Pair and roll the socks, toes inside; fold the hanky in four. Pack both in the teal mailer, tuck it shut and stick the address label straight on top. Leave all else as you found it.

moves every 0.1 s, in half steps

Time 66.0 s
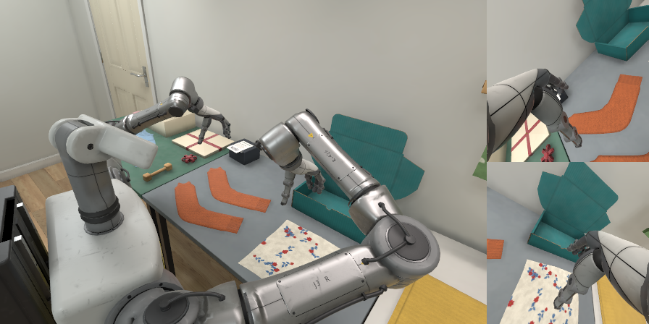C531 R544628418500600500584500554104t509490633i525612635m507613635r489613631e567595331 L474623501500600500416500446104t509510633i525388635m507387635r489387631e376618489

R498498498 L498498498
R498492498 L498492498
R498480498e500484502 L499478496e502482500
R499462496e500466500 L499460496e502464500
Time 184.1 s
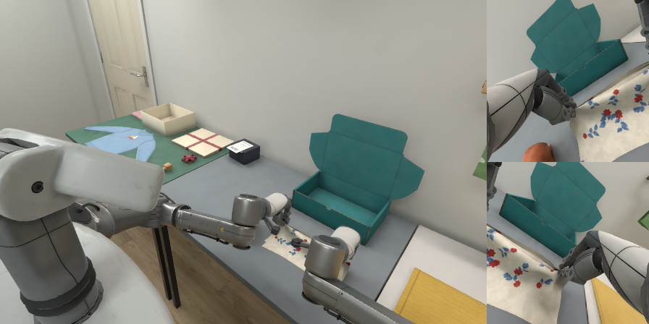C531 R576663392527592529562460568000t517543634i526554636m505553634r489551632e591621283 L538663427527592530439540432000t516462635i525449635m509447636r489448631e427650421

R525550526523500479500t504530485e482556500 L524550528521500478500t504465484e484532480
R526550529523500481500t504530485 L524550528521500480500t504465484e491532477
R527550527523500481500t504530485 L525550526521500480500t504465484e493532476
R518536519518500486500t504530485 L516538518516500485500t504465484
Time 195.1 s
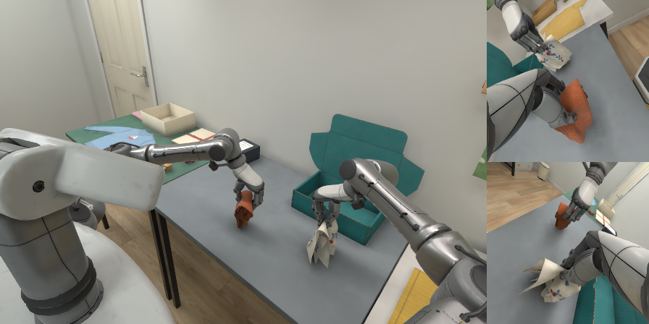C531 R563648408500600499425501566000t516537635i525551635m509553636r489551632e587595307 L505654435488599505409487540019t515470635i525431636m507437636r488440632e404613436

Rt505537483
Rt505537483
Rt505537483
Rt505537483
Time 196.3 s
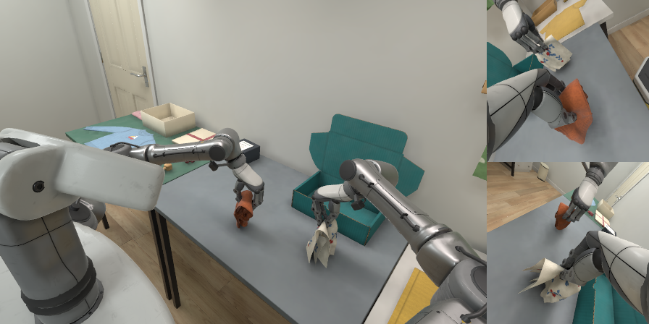C531 R563648408500600500425500566000t516537635i525551635m509553636r489551632e587595306 L505654435488599505409487540019t515470635i525431636m507437636r488440632e404613436

Rt505537483
R496502499502500502500t505537483 L504494501502502500500
R483514512509500512500t505537483 L524480510502508502500
R467528525519500523500t505537483 L545464519502512502500
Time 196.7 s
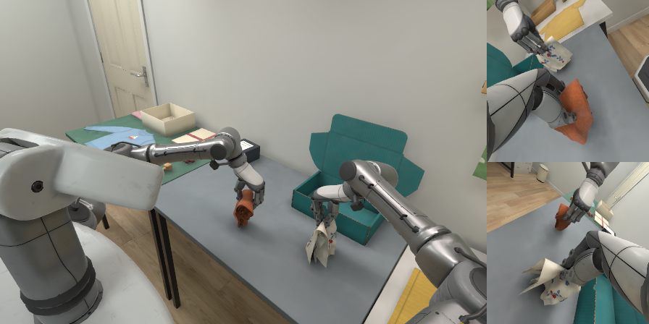C531 R562648409499600501425498566000t516537635i525551635m509553636r489551632e587598307 L506653435488599506410486541019t515470635i525431636m507437636r488440632e406613436

R464538531525500526500t505537483 L556458523502514502500
R465540529525500526500t505537483 L556458523503516503500
R463542526521500523500t505537483 L554456523503516503500
R464544524518500521500t505537483 L554454523503516503500e580464498
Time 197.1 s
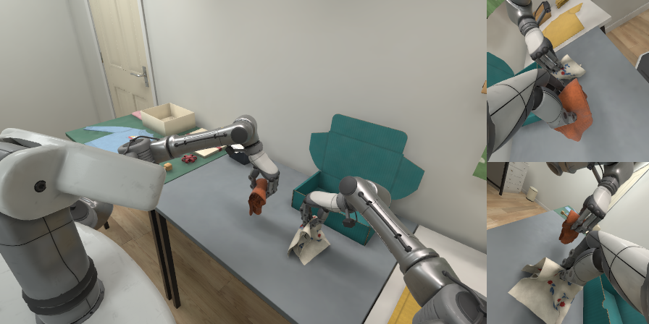C531 R553657417479596518428473563000t516537635i525551635m509553636r489551632e585612307 L518644442486599508416484552019t515470635i525432636m507437636r488440632e422608437

R467546525516500518500t505537483 L554456525503516503500e581462494
R470548524516500518500t505537483 L554458525503514503500e587470489
R470550522516500518500t505537483 L554458525503514503500e590474484
R470548522517500516500t505537483 L554456523504516501500e593466480
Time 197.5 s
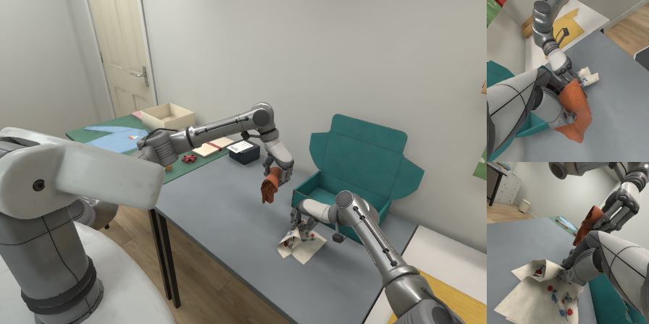C531 R546667423467590528432457559000t516537635i525551635m509553636r489551632e579625309 L530636448485598511422481560019t515469635i525432636m507438636r488440632e438601436

R470548522517502516500t505537483 L554456523504516501500e594460474
R473544520515502516500t505537483 L548460521504514501500e589458471
R481528510t505537483 L530474511
R491506502503500503500t505537483 L510488502502502500500
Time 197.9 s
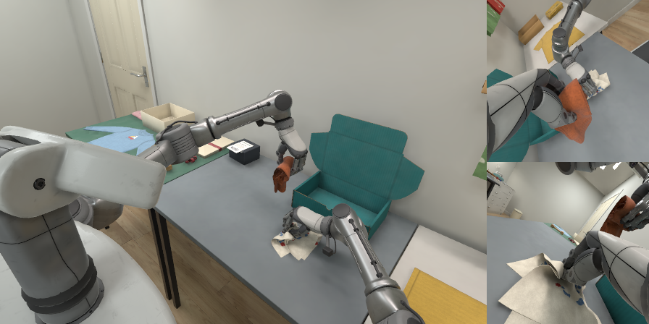C531 R541675428458583536437444555000t516538635i525551635m509553636r489551632e572636312 L540629452485598513429480567019t515469635i525432636m507438636r488440632e453594431

Rt505537483
Rt505537483
Rt505537483
Rt505537483
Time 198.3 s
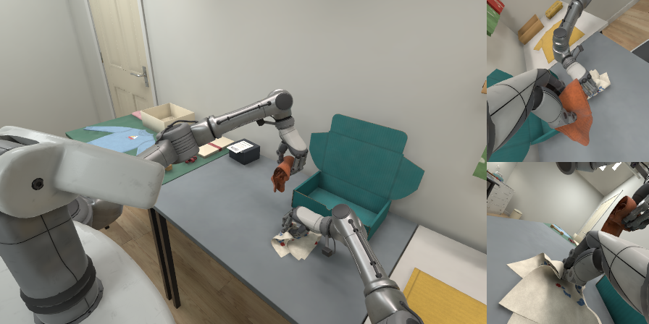C531 R541675428458583537437444555000t516538635i525551635m509553636r489551632e572636312 L539629452485598514428480567019t515469635i525432636m507438636r488440632e453594431

Rt505537483
Rt505537483
Rt505537483
Rt505537483
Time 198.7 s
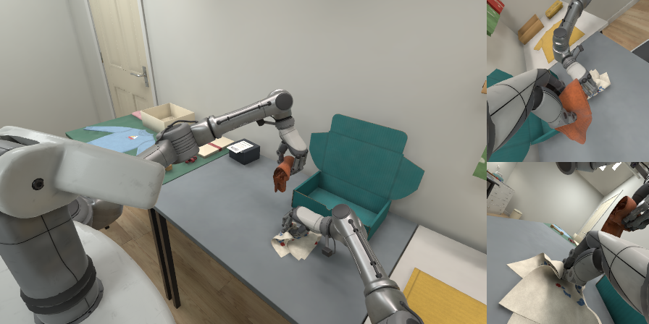C531 R541675428458583537437444555000t516538635i525551635m509553636r489551632e572636312 L539629452485598514428479567019t515469635i525432636m507438636r488440632e453594431

Rt505537483
Rt505537483
Rt505537483
Rt505537483
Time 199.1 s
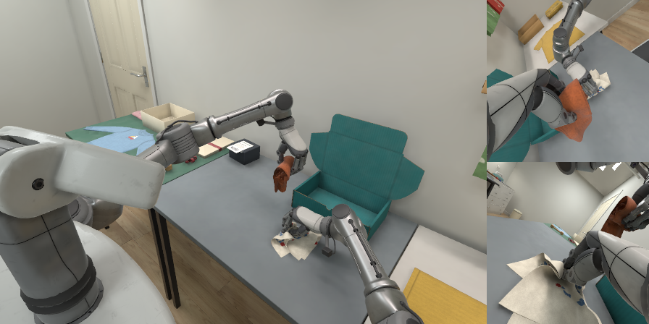C531 R541675428458583537437444555000t516538635i525551635m509553636r489551632e572636312 L539629452485598514428479567019t515469635i525432636m507438636r488440632e453594431

Rt505537483
Rt505537483
Rt505537483
Rt505537483
